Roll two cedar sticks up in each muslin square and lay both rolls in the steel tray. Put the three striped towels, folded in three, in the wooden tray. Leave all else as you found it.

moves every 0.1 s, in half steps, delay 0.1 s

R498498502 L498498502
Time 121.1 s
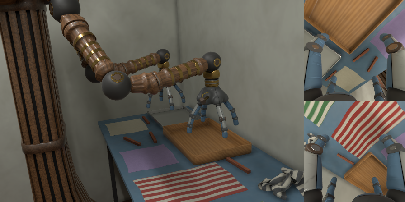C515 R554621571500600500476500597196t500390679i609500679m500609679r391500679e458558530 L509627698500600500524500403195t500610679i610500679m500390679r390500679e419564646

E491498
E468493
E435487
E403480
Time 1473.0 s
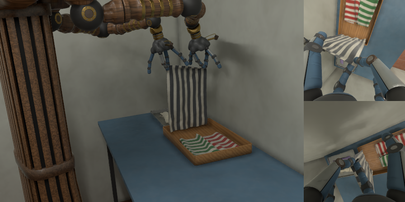C515 R572577719526594521425534443000t500491680i615500677m500509681r379500676e537491602 L515575703522597513475518405000t500509676i616500677m500491676r384500677e416514756

hold
hold
hold
hold
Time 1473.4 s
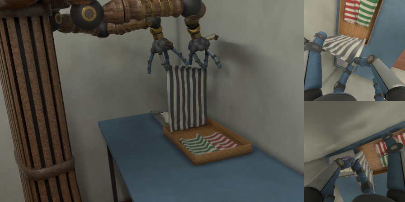C515 R572577719527594521425534443000t500491680i615500677m500509681r379500676e537491602 L515575703522597513475518405000t500509676i616500677m500491676r384500677e416514756

hold
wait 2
R496500502 L496500502
R495504507 L494504505
R494510508 L494508505498502499500
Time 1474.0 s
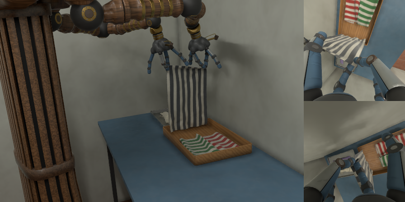C515 R572577720526594521425534443000t500491680i615500677m500509681r379500676e537492603 L515575704522597513475518405000t500509676i616500677m500491676r384500677e416514757

R495516504500500500500 L495512504
R500514493 L500512493
R505512479 L505508479
R506510473 L505508472
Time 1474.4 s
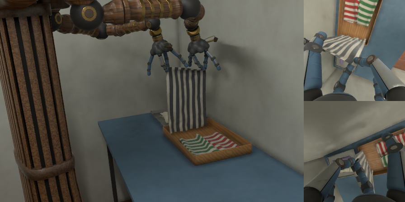C515 R571581720526594521425534443000t500491680i615500677m500509681r379500676e537494602 L515578704522597512475517405000t500509676i616500677m500491676r384500677e416516756

R506510473 L505508472
R506510473 L504510473e520506489
R504512476e503508492 L504512476e520504489
R503512478e502506494 L503512478e517506490
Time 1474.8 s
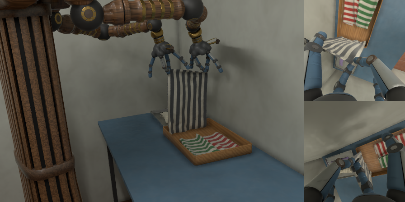C515 R573584715526594521425534443000t500491680i615500677m500509681r379500676e539495598 L516581698522597512475518405000t500509676i616500677m500491676r384500677e419518754

R506510477e503510495 L503512478
R504512476e504516491 L504512476
R504512476e503512495 L504512476
R506514477 L503514478
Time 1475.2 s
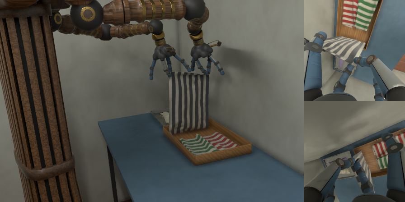C515 R574587710526594521425534443000t500491680i615500677m500509681r379500676e540496593 L518584694522597512475518405000t500509676i616500677m500491676r384500677e423520752

R505514479 L503514478
R502520479 L501518477
R504516481 L502516479
R504516481 L502516482
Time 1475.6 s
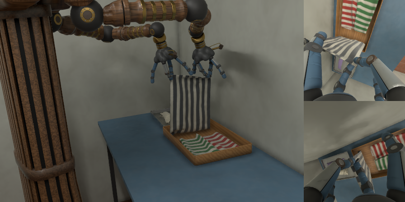C515 R576591705526594521425534443000t500491680i615500677m500509681r379500676e541497590 L519588689522597512475518405000t500509676i616500677m500491676r384500677e425522749

R502518482 L502518479
R502518482 L502518479
R504516481 L501516481e513506487
R504516481 L501516481e513504487
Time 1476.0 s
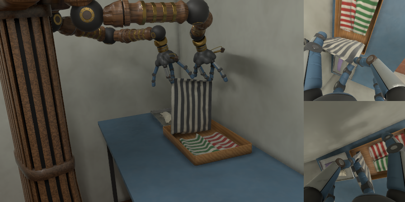C515 R577595702526594521425534443000t500491680i615500677m500509681r379500676e542500586 L520592685522597512475518405000t500509676i616500677m500491676r384500677e428524746

R502516482 L501516481
R501514484 L501514484
R501508488 L500508490
R499504494 L497504493
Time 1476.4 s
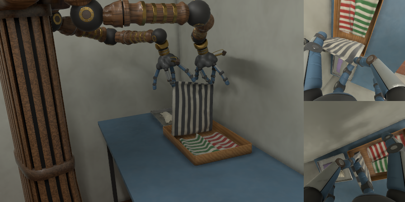C515 R578599698526594521425534443000t500491680i615500677m500509681r379500676e543501584 L521595681522597512475518405000t500509676i616500677m500491676r384500677e430526744

hold
hold
hold
hold
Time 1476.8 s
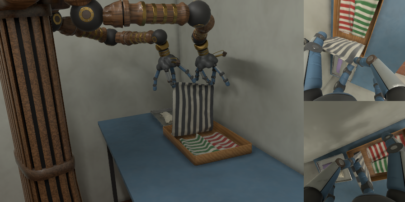C515 R578599698526594521425534443000t500491680i615500677m500509681r379500676e543501584 L521596681522597512475518405000t500509676i616500677m500491676r384500677e430526744

hold
hold
hold
hold
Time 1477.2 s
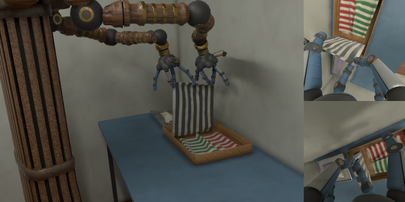C515 R578599698526594521425534443000t500491680i615500677m500509681r379500676e543501584 L521596681522597512475518405000t500509676i616500677m500491676r384500677e430526744

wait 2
R500504493 L499502494
R502510487 L502510487
R505518479 L503518478
R505522475 L504522473
R506524473 L505524472
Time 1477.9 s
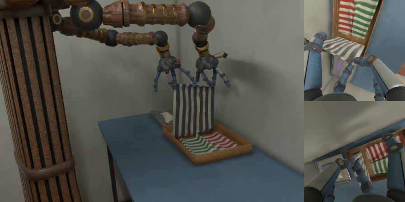C515 R579603694526594521425533443000t500491680i615500677m500509681r379500676e543504580 L522600677522597512475518405000t500509676i616500677m500491676r384500677e432529741

R506526473e501514491 L505524472e519510479
R505526472 L505524472e519510479
R505526475 L504524476e516514480
R502528487 L500526486e507516486
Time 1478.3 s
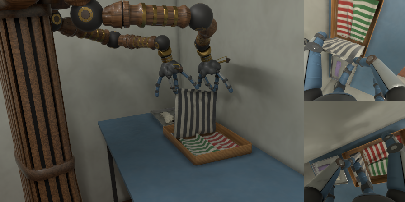C515 R581608688526594521425534443000t500491680i615500677m500509681r379500676e544506576 L524605672522597512475518405000t500509676i616500677m500491676r384500677e436531737

R498528499 L497528501e499514494
R493528514 L493528514
R490526525 L489528524
R488524528 L488526528
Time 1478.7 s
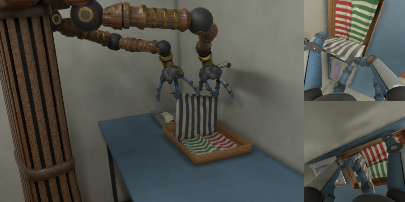C515 R581615689526594521425533443000t500491680i615500677m500509681r379500676e543510579 L524611672522597512475518405000t500509676i616500677m500491676r384500677e434534737

R489524526 L488524528
R490526525 L489524526
R489524526 L489526526e484508509
R492524526 L489526524e484506509
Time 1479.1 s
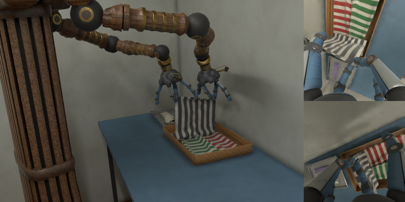C515 R579621695526594521425533443000t500491680i615500677m500509681r379500676e540515586 L522618679522597512475518405000t500509676i616500677m500491676r384500677e430537740

R489526526 L489524526e483508508
R489526526 L489526526e483510508
R491524528 L489526526
R490524525 L490524529
